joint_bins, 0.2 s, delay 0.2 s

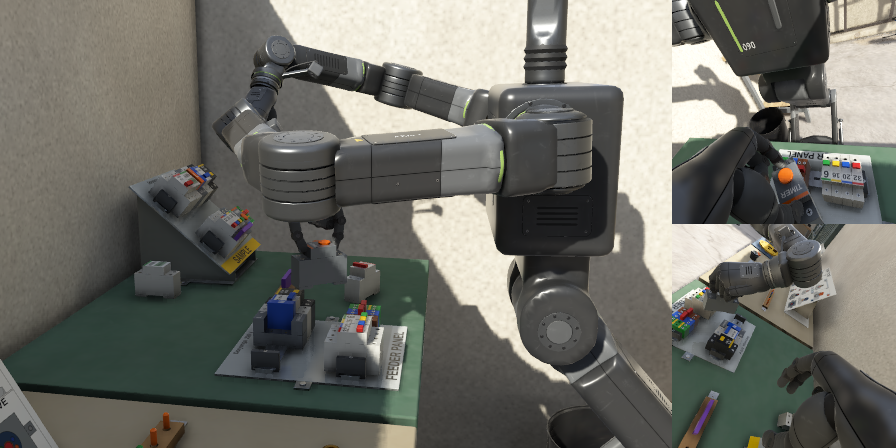R joints 107 43 -91 79 124 -73 -44, 521 -165 284, 0 0 -100, 18 98 0, 52, tips 15 13 124, 24 80 126, 6 80 125, -10 40 66, -21 39 60. L joints 88 27 -82 90 126 -105 -70, 350 97 182, -16 26 -95, 84 54 0, 25, tips 15 -19 124, 14 -73 125, 7 -45 63, -10 -42 56, -22 -42 51. Torso joints 296. Base. Camera 160 1099 458, 16 -96 -23, -99 -16 1

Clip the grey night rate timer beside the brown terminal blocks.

127 128 128 128 128 128 128 138 128 128 128 128 128 128 128 128 128 128 128 128 128 128 128 139 123 109 151 128 133 106 26 127 128 128 128 128 128 128 128 128 128 127 127 128 128 128 129 128 128 128
